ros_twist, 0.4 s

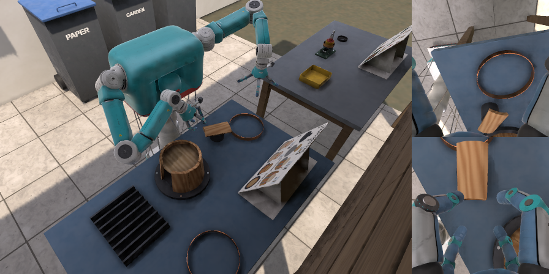R 313 -10 173, 25 50 -83, 37 -84 -40, 59, tips 0 -36 123, 36 0 123, 0 36 123, -36 0 123. L 334 405 186, 0 0 -100, 78 62 0, 126, tips 0 105 99, 104 0 100, 0 -104 100, -104 0 100. Base. Camera 972 -570 1067, -48 44 -76, 67 74 1

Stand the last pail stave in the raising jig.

right_twist: {linear: {x: -0.031, y: 0.010, z: -0.043}, angular: {x: 0.57, y: -0.29, z: 0.01}}
right_gripper: {position: 0.059}
right_thumb: {thumb_x: 0.000, thumb_y: 0.000, thumb_z: 0.000}
right_index: {index_x: 0.000, index_y: 0.000, index_z: 0.000}
right_middle: {middle_x: 0.000, middle_y: 0.000, middle_z: 0.000}
right_ring: {ring_x: 0.000, ring_y: 0.000, ring_z: 0.000}
left_twist: {linear: {x: 0.000, y: 0.000, z: 0.000}, angular: {x: 0.00, y: 0.00, z: 0.00}}
left_gripper: {position: 0.126}
left_thumb: {thumb_x: 0.000, thumb_y: 0.000, thumb_z: 0.000}
left_index: {index_x: 0.000, index_y: 0.000, index_z: 0.000}
left_middle: {middle_x: 0.000, middle_y: 0.000, middle_z: 0.000}
left_ring: {ring_x: 0.000, ring_y: 0.000, ring_z: 0.000}
cmd_vel: {linear: {x: 0.000, y: 0.000}, angular: {z: 0.000}}
